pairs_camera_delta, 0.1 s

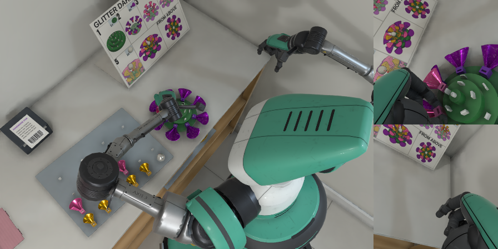R 291 -230 1150, -6 44 89, -59 -74 33, 52, tips 15 1 125, 15 92 126, 6 43 74, -10 40 66, -22 39 59. L -69 -55 1234, -11 44 89, 13 90 -43, 2, tips 16 -34 124, 16 -58 126, 6 -45 63, -10 -43 55, -22 -42 50. Camera 1938, 8 -44 -89

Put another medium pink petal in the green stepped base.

R: position x=+0 y=+0 z=+0 thumb thumb_x=+1 thumb_y=+0 thumb_z=-1 index index_x=+0 index_y=+0 index_z=+0 middle middle_x=+0 middle_y=+0 middle_z=+0 ring ring_x=+0 ring_y=+0 ring_z=+1 little little_x=+0 little_y=+0 little_z=+0 | L: position x=-1 y=+3 z=+7 rotation rx=+0.1 ry=+0.0 rz=+0.0 grip=-2 thumb thumb_x=+0 thumb_y=-12 thumb_z=-4 index index_x=+2 index_y=+12 index_z=-4 middle middle_x=+0 middle_y=+0 middle_z=+0 ring ring_x=+0 ring_y=+1 ring_z=+0 little little_x=+1 little_y=+0 little_z=+0
